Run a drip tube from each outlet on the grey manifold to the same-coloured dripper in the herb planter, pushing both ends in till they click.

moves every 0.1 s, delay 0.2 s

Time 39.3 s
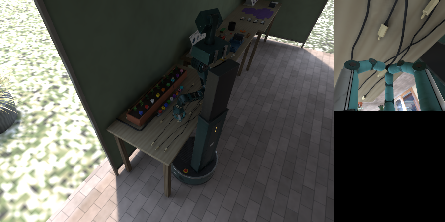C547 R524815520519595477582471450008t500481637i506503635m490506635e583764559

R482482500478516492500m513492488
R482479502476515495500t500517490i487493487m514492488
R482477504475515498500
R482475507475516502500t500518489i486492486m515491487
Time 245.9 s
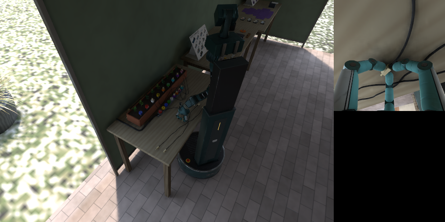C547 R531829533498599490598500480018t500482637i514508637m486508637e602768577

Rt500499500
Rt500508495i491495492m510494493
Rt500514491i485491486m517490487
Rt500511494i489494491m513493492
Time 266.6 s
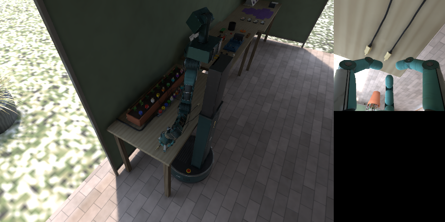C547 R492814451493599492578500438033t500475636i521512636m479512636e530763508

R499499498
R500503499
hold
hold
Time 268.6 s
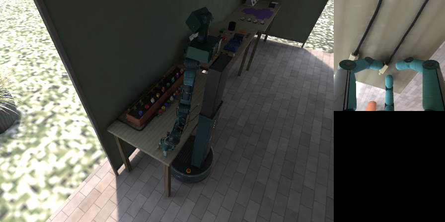C547 R495828450500600500579500439033t500475636i521512636m479512636e528760502

R503498497
R501491499
R500483500
R499479500498500502500
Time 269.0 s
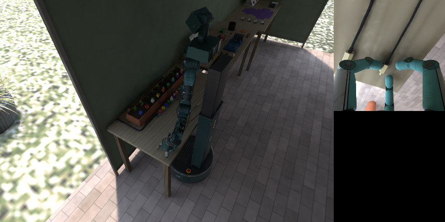C547 R496828449500600500579500439033t500475636i521512636m479512636e529759500

R498477500496500504500
R498477500495500504500
R498479500495500504500
R498487500497500503500
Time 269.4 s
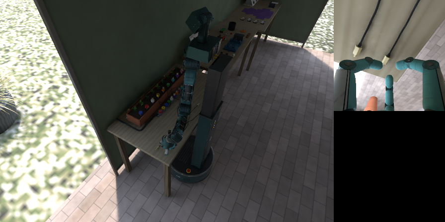C547 R496819448496600496579500439033t500475636i521512636m479512636e530761503

R499495500
R500499499
hold
hold
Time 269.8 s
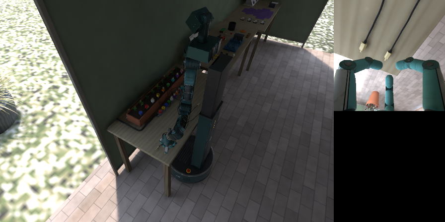C547 R495814448493599492579501439033t500475636i521512636m479512636e531762505

hold
R497508497502498498500
R494517494504496496500
R492521492505495496500
R493521492505495496500
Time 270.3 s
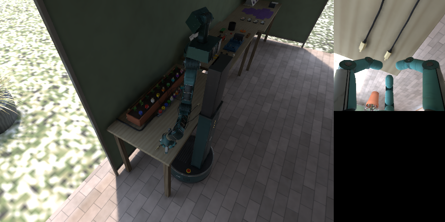C547 R495815448494600493580500439033t500475636i521512636m479512636e530761504

R496521495
R499519499501499499500
R500514501
R500508501
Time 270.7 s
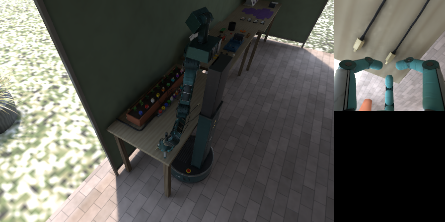C547 R492824445500600500583500444033t500475636i521512636m479512636e527757498

R498503501
R496501502
R494500504
R493500505
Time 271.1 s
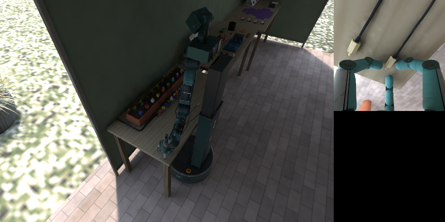C547 R492828445500600500583500445033t500475636i521512636m479512636e526757497

R492500506
R493500505
R495500504
R496498502
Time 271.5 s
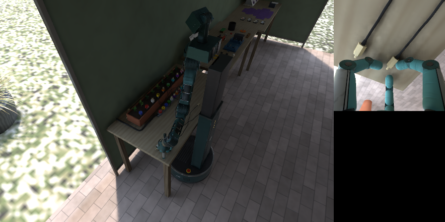C547 R489828447500600500583500445033t500475636i521512636m479512636e525757498

R498491501
R501483500
R504479503498500502500
R505478507496500503500
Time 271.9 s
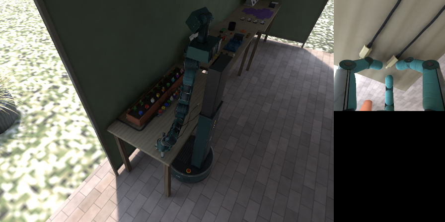C547 R488827448500600500583500445033t500475636i521512636m479512636e525758500

R507477510494500504500
R507478509494500504500
R504487506
R501496502
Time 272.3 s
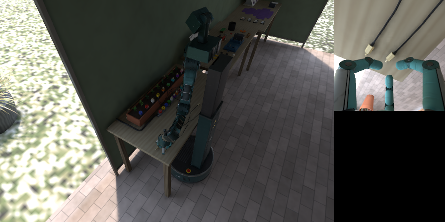C547 R489818450496600494583500445033t500475636i521512636m479512636e528762506

hold
hold
R500500500
R500501501
